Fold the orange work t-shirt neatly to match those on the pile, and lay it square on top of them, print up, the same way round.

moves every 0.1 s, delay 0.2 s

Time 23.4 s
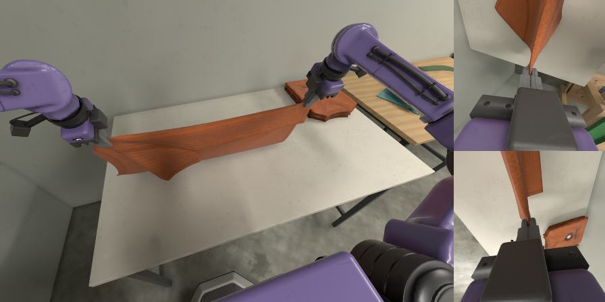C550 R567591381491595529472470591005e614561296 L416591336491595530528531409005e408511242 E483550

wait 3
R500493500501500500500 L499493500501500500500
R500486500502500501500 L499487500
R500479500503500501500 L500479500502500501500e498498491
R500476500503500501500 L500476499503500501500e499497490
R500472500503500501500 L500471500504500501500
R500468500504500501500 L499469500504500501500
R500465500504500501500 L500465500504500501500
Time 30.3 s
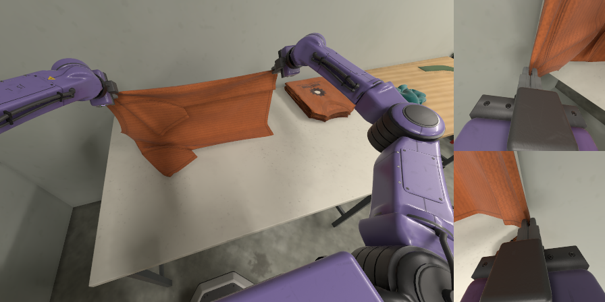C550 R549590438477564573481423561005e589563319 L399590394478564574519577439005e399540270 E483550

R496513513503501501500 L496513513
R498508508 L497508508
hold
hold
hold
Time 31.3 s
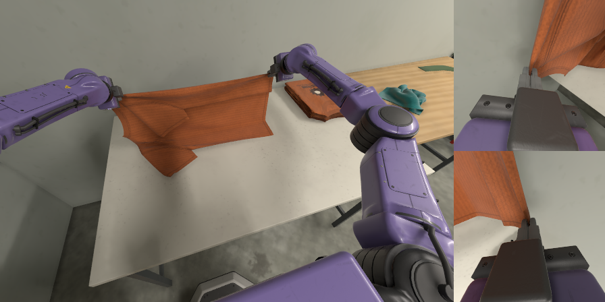C550 R547596444477561576483421559005e583567322 L397596400477562575518579441005e402547276 E483550

hold
hold
hold
hold
hold
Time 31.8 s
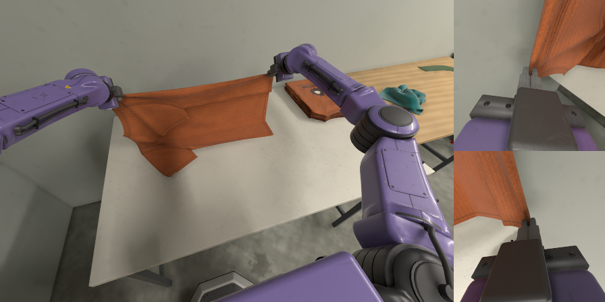C550 R547596444477561576483421559005e583567322 L397596400477562575518579441005e402547276 E483550

hold
hold
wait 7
R501502495 L500502497
R503504491500501500500 L501504494501501500500
R504506487 L502506493
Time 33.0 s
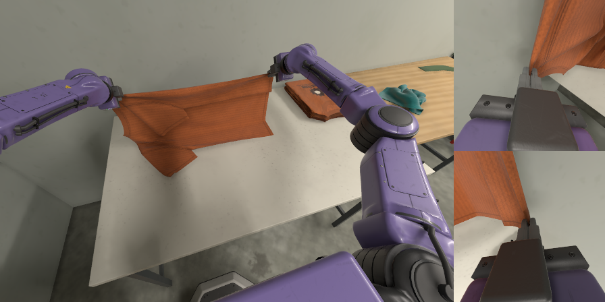C550 R547596444477561576483421559005e583567322 L397596400477562575518579441005e402547276 E483550

R504507486500502500500 L502506492500502500500
R504508484 L502508490
R504510482 L502510488
R505512481500501500500 L502512487500501500500
R505513480 L503512487
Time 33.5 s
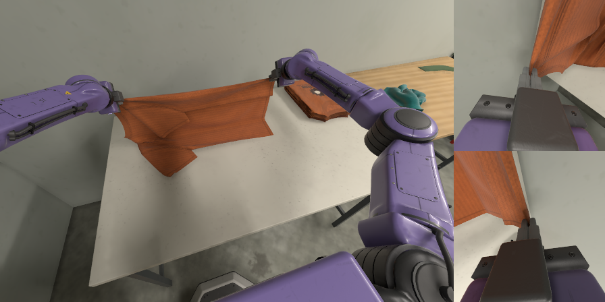C550 R549599439478561576484421559005e590566319 L398599397479562576517579441005e400545274 E483550

R505512480500501500500 L503512487500502500500
R505512480500501500500 L503512486
R505514480499501500500 L504515484e492498492
R505517479 L504518481
R505519479 L505519480
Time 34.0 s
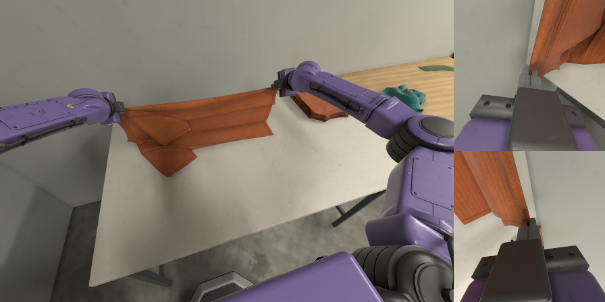C550 R551605430480561577485421559005e599567313 L399605391481562576515579440005e398542270 E483550

R505520479499500499500 L505519480
R505520480e514509488 L505519480499500500500
R505519480 L505520480
R506520480 L505520480
R506519480 L505520480
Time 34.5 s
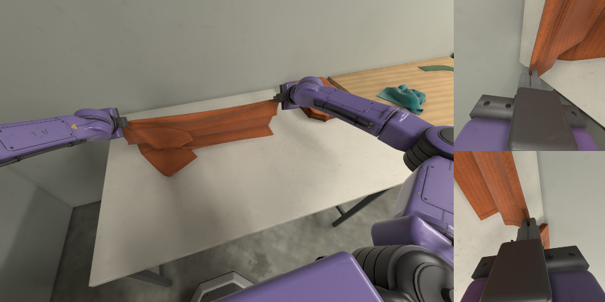C550 R553614420480562576484422560005e607569307 L401614382481562576515579440005e394542267 E483550

R505520479499500500500 L505519480
R505519479 L505519480499500500500
R505520479 L505519480
R506520480 L505520480
R505519480499500500500 L505520479499500500500
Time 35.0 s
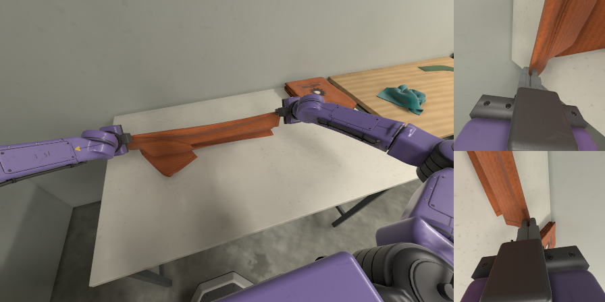C550 R556623411481563575484422561005e612572301 L404623372481562576515578440005e389545264 E483550

R505519480 L505520480
R505519479 L505519480
R505520479 L505519480
R506519480499500500500 L505520480499500499500
R506519480 L505519481e491512494
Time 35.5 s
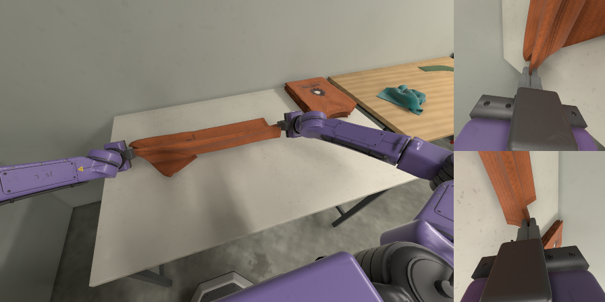C550 R558633401481563575484423561005e617574295 L406633363481563575515577439005e385549261 E483550

R505516483 L504517483e492513495
R503513486 L503513486
R502511489 L503511488
R502510490 L503510490
R502506493 L502506493
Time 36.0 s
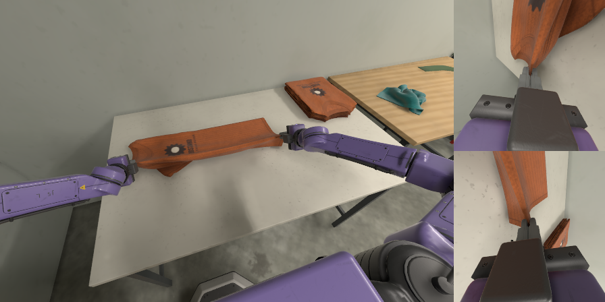C550 R560640393481564574484423562005e620576290 L408641354481564574516577438005e381554259 E483550

hold
R500501499
hold
hold
L500500500
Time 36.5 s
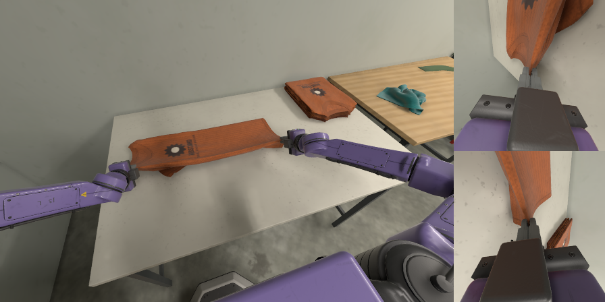C550 R561643390481564574484423562005e620576288 L409643351481564574516577438005e380555258 E483550

hold
hold
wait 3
R501501496 L501502495
R503502491 L502503491
R504504488 L503504488
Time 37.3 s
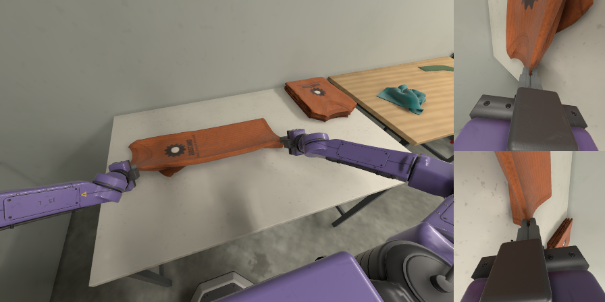C550 R561643390481564574484423562005e620576288 L409643351481564574516577438005e380555258 E483550

R504504488 L503504488
R503504488 L503504488
R503504489 L502504489
R503505490 L502505490
R502505491499500499500 L502506491499500500500
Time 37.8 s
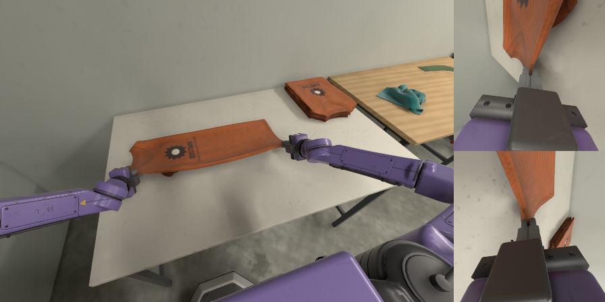C550 R563645385481564574484423562005e622576285 L410645346481564574516577438005e378557256 E483550

R502506492 L502506492
R502506493498500500500 L502506493499500500500
R502506492 L502506492499500500500
R502505492499500500500 L502506492498500500500
R502506492499500499500 L502505492
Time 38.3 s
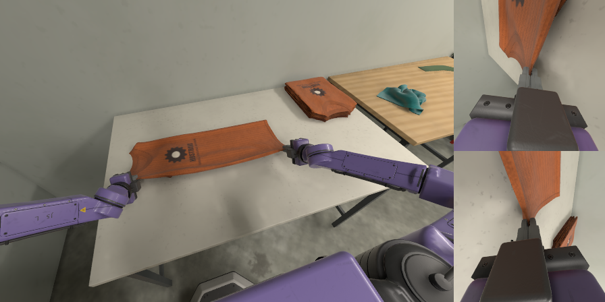C550 R564648381481565573484424563005e623576282 L411648342481565574516576437005e377558255 E483550

R502505493 L502505493499500499500
R502504495 L501504495
R501502497499500500500
hold
hold
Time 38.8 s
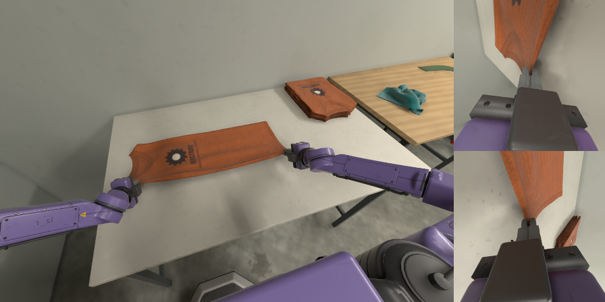C550 R564650378481566572483425564005e624577281 L412650339482566572517575436005e377559255 E483550

hold
hold
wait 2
R500502499 L500502498499500500500
R501504497 L501504497
R501507495499501500500 L501507495499500500500
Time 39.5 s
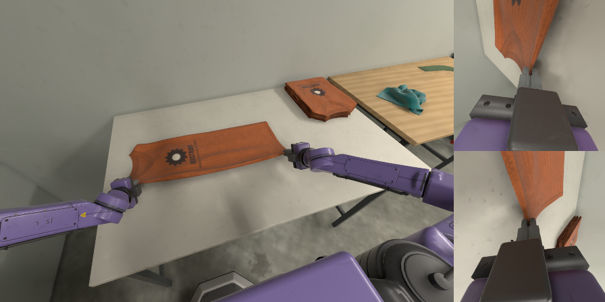C550 R564650377481567572483426565005e624577281 L412650339482567572517575436005e377559255 E483550

R502509493498501499500 L501509493499500500500
R502510493498500499500 L501510492498500500500
R502510493 L502511493
R502509494499500500500 L502509494498500500500
R501507495499500500500 L501507495
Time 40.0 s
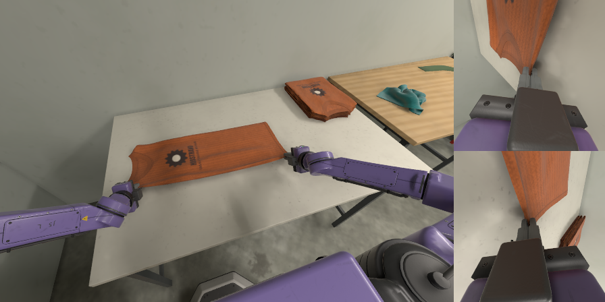C550 R565654375482569571483427566005e624577281 L413654336482568571517573434005e377560255 E483550

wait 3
L500500500
hold
hold
R500500500500500500517 L500500500500500499517
hold
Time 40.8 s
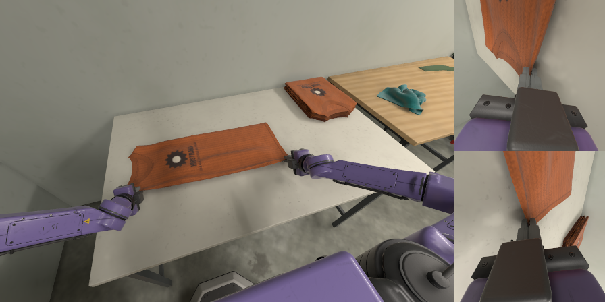C550 R565656373482569570483428567005e624577280 L413657335482569570517572433005e377562255 E483550

hold
hold
R501498498 L501498498
R502495494 L502495494
R503491491 L503491491
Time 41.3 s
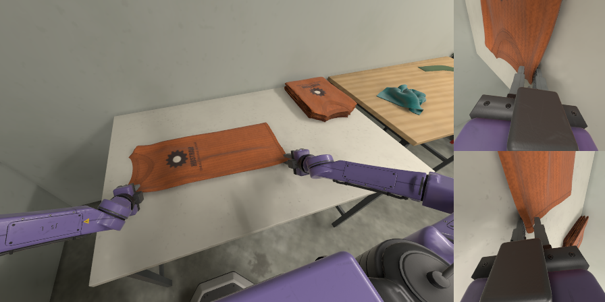C550 R565656373482569570483428567022e624577281 L413657335483569570517572433022e377562255 E483550

R503489490 L503489489
R503489490 L503489490
R503490490 L503490490
R503490490 L503490490
R503490490 L503490489
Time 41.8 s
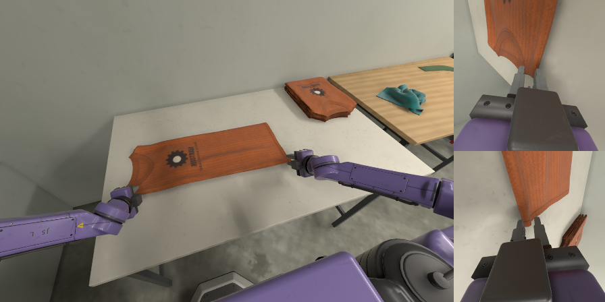C550 R567653370482569570483428567022e626576275 L414653331483569570517572433022e375560252 E483550

R503487490498500499513 L503488490498500500513
R502483491495500499500 L502484492495500499500
R503479493492500498528 L502479493492500498519
R502478493491500498500 L502477493491500498500
R502478493490500497524 L503477493491500498510e503477489
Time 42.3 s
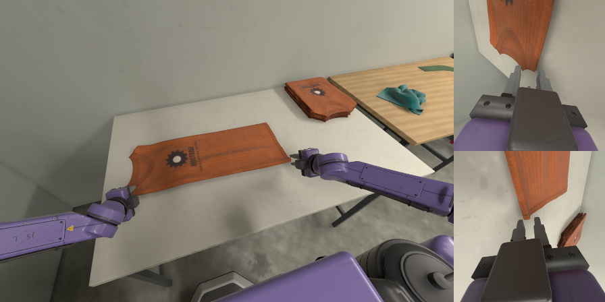C550 R568647365483571568483430569022e628575268 L415647327483571568518570431035e374556248 E483550

R501477493490500498500 L503477493490500498500
R501481494492500498500 L502481494492500498500
R501489496 L501489497495500499500
hold
hold
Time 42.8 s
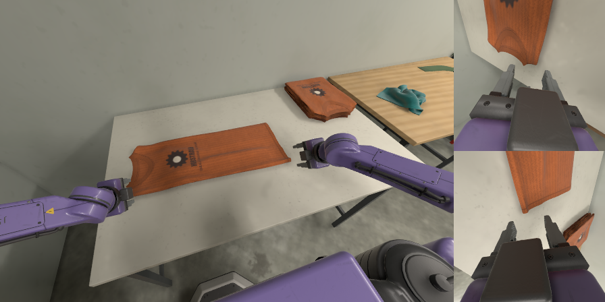C550 R569636362486581556480442579060e628574266 L417636323486581557520558421060e376545243 E483550

hold
hold
R498500500 B500500499
L501500500 B501500497
R498500500500499500500 L502500501 B501500495
L503500503500501500500 B501500494
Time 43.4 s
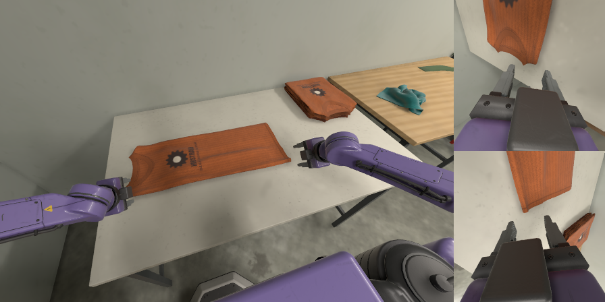C550 R569636361486582556480442579060e628574266 L417636323486582556520558421060e376544243 E483550

R498500500 L503500503 B501500492
R496499500500499500500 L503500502 B502500491
R493500501 L503500502500501500500 B502500489
R491500502500498500500 L503500502 B503500488
R490500502500498500500 L503500502 B503500487
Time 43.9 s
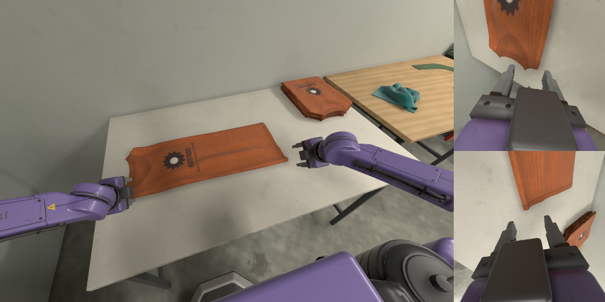C550 R568636361485582556479442579060e628574267 L418636324486582556519558421060e377543244 E483550

R489500502500497500500 L502500502500501500500 B503500486
R489500501500497500500 L502500502 B503500484
R487500501500497500500 L502500502 B504500483
R486500502500497500500 L502500502 B504500482
R484500503500497500500 L502500502500501500500 B504500481
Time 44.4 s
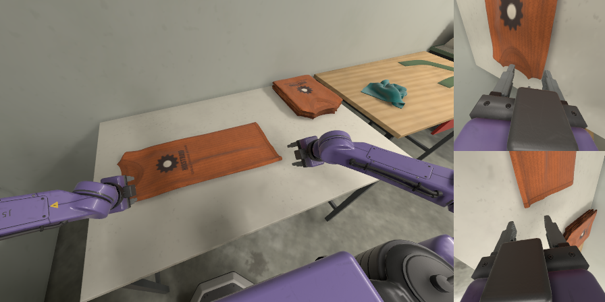C550 R564636362484582555476442578060e627575270 L419636325487582556518557420060e378543246 E483550

R483500503500496500500 L502500502 B504500480
R481499502500496500500 L502499501 B505500479
R480500502500496500500 L502500501 B505500479
R479500503500496500500 B505500478
R479500503500495500500 L501500502 B505500477
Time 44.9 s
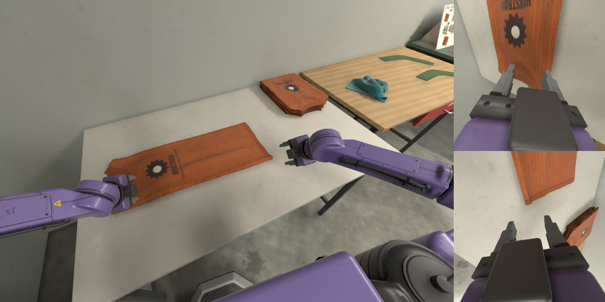C550 R556636363481582554472442577060e626575276 L420636326487582556517558420060e378543248 E483550

R478499501500495500500 L502499502500501499500 B505500476
R477500501500495500500 B505500476
R476500501500495500500 L502500500 B506500475
R476500501500495500500 L501500500 B506500475
R475500501500495500500 B506500474
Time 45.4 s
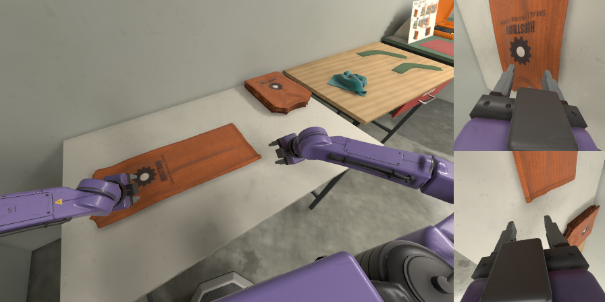C550 R546636364477582553467443575060e623575283 L421636326488582556517557420060e379543248 E483550

R475500500500494501500 L501500501 B505500475
R474499499500494501500e490502516 B505500475
R474499499500494500500e489504516 B506500475
R474500499500495500500 B506500475
R474500499500495500500 B506500475
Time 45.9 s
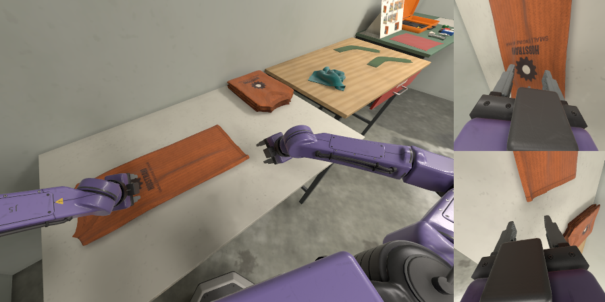C550 R533636365471582550460442571060e618575292 L421636327489582556517557420060e379543247 E483550

R474500498500495500500 B505500475
R474500497500494500500 B505500475
R475500497500494500500 B505500476
R475500497500494500500 L499500499 B506500477
R475500497500495500500 L498500499 B505500478
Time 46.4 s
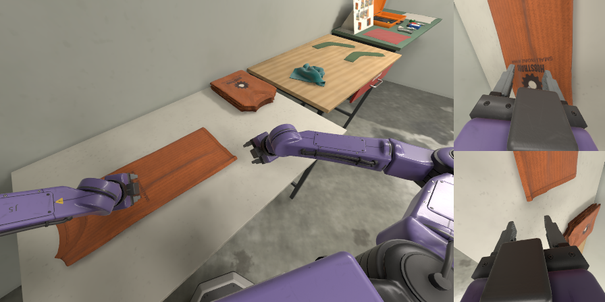C550 R521636364468582547453443567060e612576300 L421636327489582556517557420060e379543247 E483550

R475500497500495500500 L498500499 B505500478
R477499496500495501500 B505500479
R478499496500495501500e487505511 L499499498 B505500480
R478500496500495500500 L498500499500499500500 B504500480
R479500495500495500500 L498500499 B504500482
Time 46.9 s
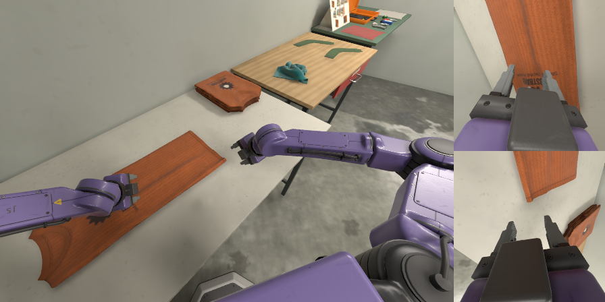C550 R509636363464582544448443563060e606576307 L421636326489582556517557420060e378543247 E483550

R480499495500496500500 L498500498 B504500483
R481499496500496500500 L498500498 B504500484
R482500496500496500500 L497500498 B503500485
R484500496500496500500 L498500498500499501500 B503500487
R485500495500497500500 L498500498 B503500488
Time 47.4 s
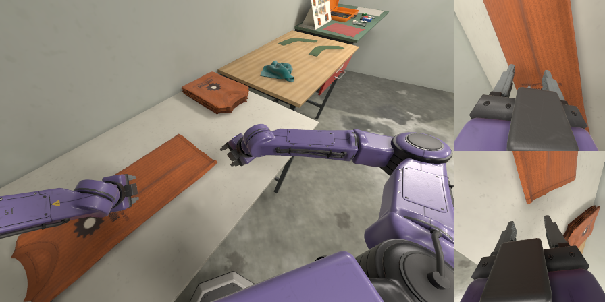C550 R499636361460582541443443559060e600577312 L420636326488582556518557420060e378543246 E483550

R486499496500497500500 L498500498500499500500 B502500489
R487500497 L497500498 B502500490
R488500497500497500500 L497500497 B502500492
R489500497 L497500497500499500500 B502500494
R491500498500498500500 L497500498 B501500495
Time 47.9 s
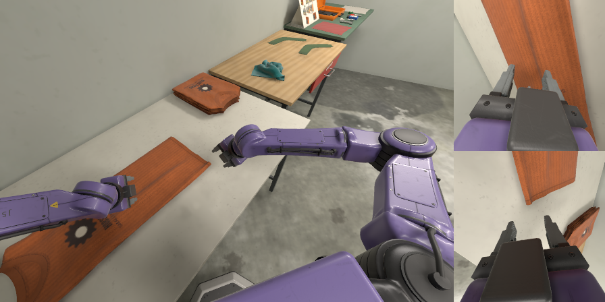C550 R492636359458582539440443556060e595577316 L419636325487582556519557420060e377543245 E483550

R493499498 L497500498 B501500497
R495499498500499501500 L497499497 B500500498
R495500499 L497499497500499500500
R496500499501499500500
R497500500 L498500498
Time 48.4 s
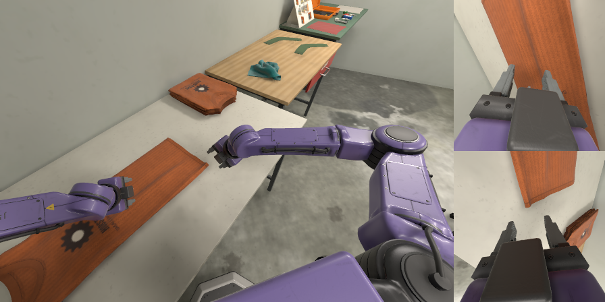C550 R488636358457582538439443555060e592577317 L417636324487582556519557420060e377543243 E483550

R498500500500499500500
hold
hold
hold
B501500502
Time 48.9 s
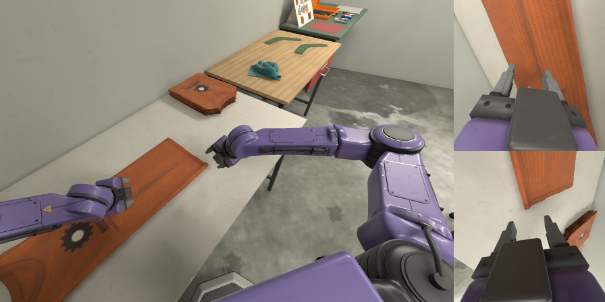C550 R487636358456582537438443553060e591577318 L417636323486582556520557420060e376543242 E483550

B505500514
B510500532
R498501501 L498501500 B515501547
R496501501 B517501551
B516501545
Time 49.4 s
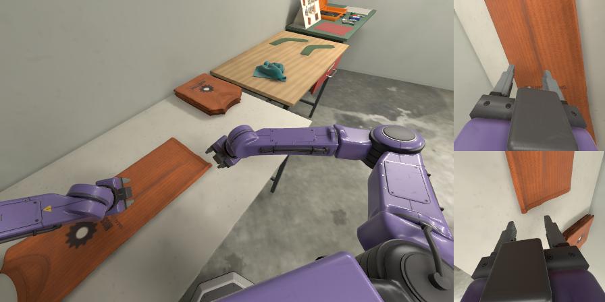C550 R487636358456582537438442553060e591577319 L416636323486582556520557421060e375543243 E483550

B511500531
R503499499
L503498499
hold
R501499499
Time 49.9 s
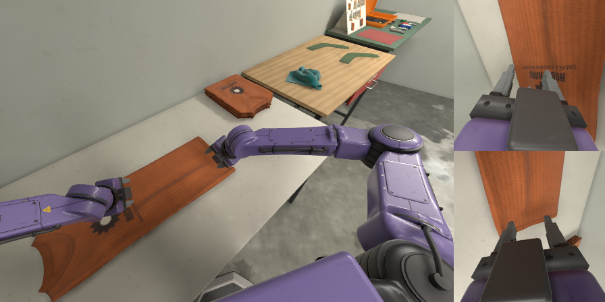C550 R487636358457582537438443554060e592577318 L417636323487582556520557420060e377544241 E483550

hold
hold
R500500500
hold
hold
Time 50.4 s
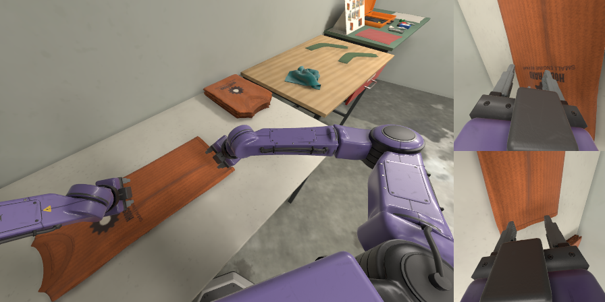C550 R487636358456582537438443554060e592577318 L417636323486582556520557420060e377543242 E483550

hold
R499500499500501500506 L499500501500501500506
R495501496498505500500 L499501503498503501500
R491502491496509500500 L498502506496506501500
R488503489495513500500 L498503508495508501500
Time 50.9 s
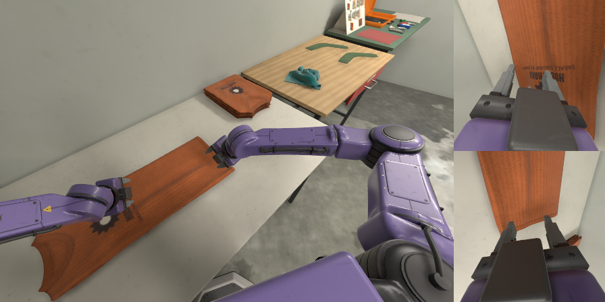C550 R487636358456582537438443554064e591577318 L416636323487582556520557420061e376543242 E483550

R486503487494514500500 L496503510495509501500
R485503486494515500500 L496503510495510502500
R485503485493516500500 L496503510495510502500
R485503485493517499500e475501509 L496503510494511502500
R484503485493517499500e471499509 L496503510494511502500
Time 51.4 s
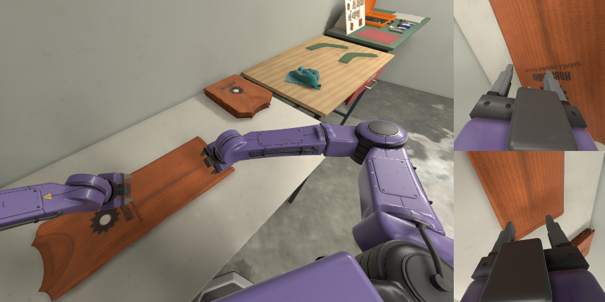C550 R481637353464585538450447569066e584576322 L415637327491586551508552415066e378541245 E483550

R483504484493517500500e470498508 L496503511493511502500
R483504483493517500500e469497507 L496504511493511502500
R482503483493518500500e469497506 L495503512493512502500
R482503482493519500500e468498504 L495504511494512502500
R482504482492519500500 L495504511494513502500e501506512
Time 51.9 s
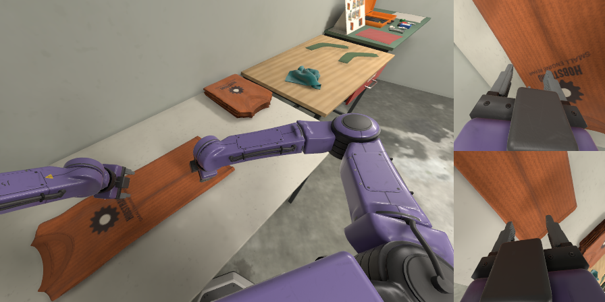C550 R474638345474589537472457586066e570575326 L413638332497590543491542410066e381540249 E483550

R481504481492519500500 L495504512493513502500e501509512
R482505481492519500500 L495504512493513502500
R481503481492519500500 L495502513493512503500
R481503481492519500500 L495503511493512503500
R481503481492519500500 L495504511493512503500
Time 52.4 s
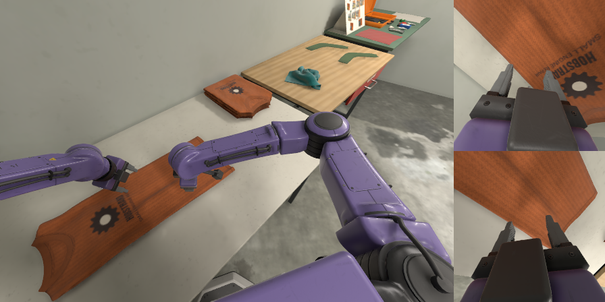C550 R465641337485594532500468595066e555575327 L411641337502595532471531410066e382544254 E483550

R481504482492519500500 L495504511494512502500
R481504482492519500500 L495504512494512502500
R482503482493518500500e475501495 L495503511493512502500
R482503481493518500500e477503494 L495503511493512502500
R482503482493517501500 L495503511494511502500
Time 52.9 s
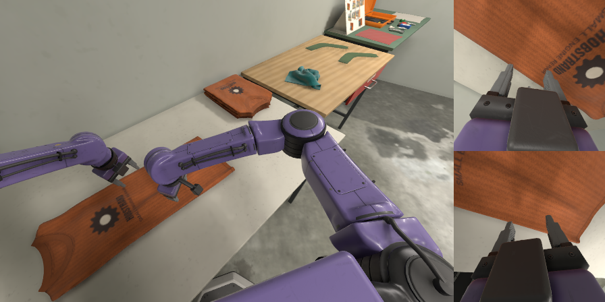C550 R456643328494597522531481593066e541573326 L409643343503598521452520414066e384550261 E483550

R482503482493517501500 L495503511494511502500
R483503483493516500500 L495502511494511502500
R484503483493516500500 L495503510494510502500
R484502484493515500500e483503493 L495503509495510502500
R484502485494515500500e484504492 L495503509495509502500
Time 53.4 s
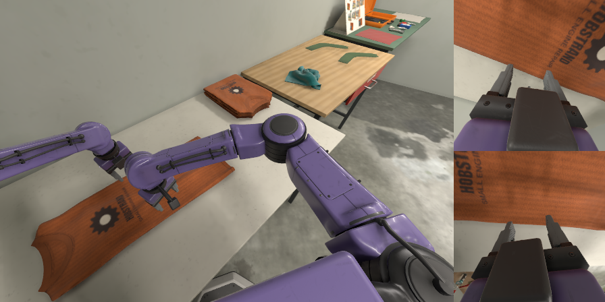C550 R447644319499599512556491582066e530573322 L406644348503599510436509423066e388555268 E483550

R485502486494514500500e485504493 L495502509495509502500
R487502487495513500500e488503493 L496501508496508502500
R492502491497508501500 L498502505497506501500
R496500496
hold
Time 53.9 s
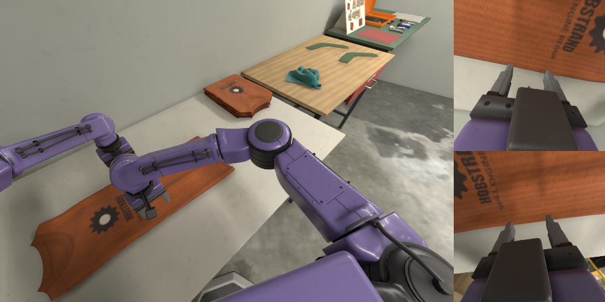C550 R440645313501600501574499567066e522574319 L404645352501600501425501434066e393560274 E483550

R500500500500500500500
hold
hold
R500502500 L500502500
R501504500 L500504500
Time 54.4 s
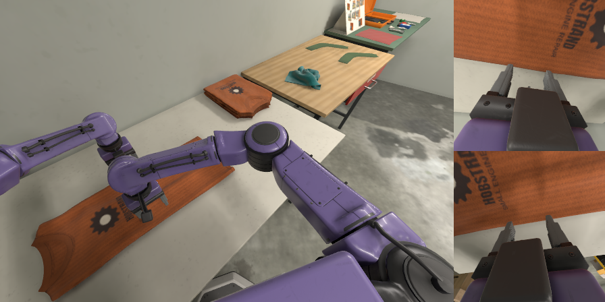C550 R439646312500600500576500565066e521575318 L404646353500600500424500435066e394561275 E483550

R502508499 L500508500
R502511499 L500512500
R502515500 L501516500
R502518500 L501518501
R502519499e499513499 L501519501
